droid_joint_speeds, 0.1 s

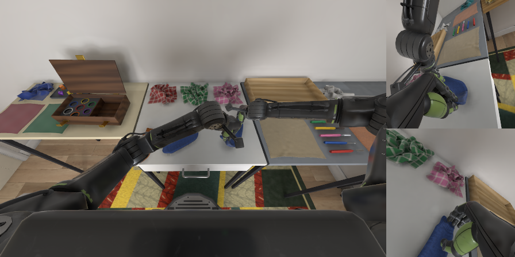R joints 92 48 -122 104 39 -55 95, 525 -250 814, 0 0 -100, 98 -22 0, 38, tips 15 20 124, 21 74 125, 4 73 126, -13 74 122, -28 76 109. L joints 48 1 -64 105 35 -85 23, 376 -148 891, 0 0 -100, -55 83 0, 0, tips 15 -37 126, 23 -48 125, 4 -48 126, -13 -47 122, -28 -49 109. Torso joints 401. Base. Head 0 55. Camera 95 -2 1362, 57 0 -82, 0 -100 0

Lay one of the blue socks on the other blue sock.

[0.05, -0.06, -0.17, -0.06, -0.05, 0.11, 0.13, 0.60, 0.000, 0.000, 0.000, 0.000, 0.000, 0.000, 0.000, 0.000, 0.000, 0.000, 0.000, 0.000, 0.000, 0.000, 0.000, 0.01, 0.00, 0.00, 0.00, 0.01, -0.01, 0.00, 1.00, 0.000, 0.000, 0.000, 0.000, 0.000, 0.000, 0.000, 0.000, 0.000, 0.000, 0.000, 0.000, 0.000, 0.000, 0.000, -0.004, 0.000, 0.000, 0.00, 0.00, 0.00]
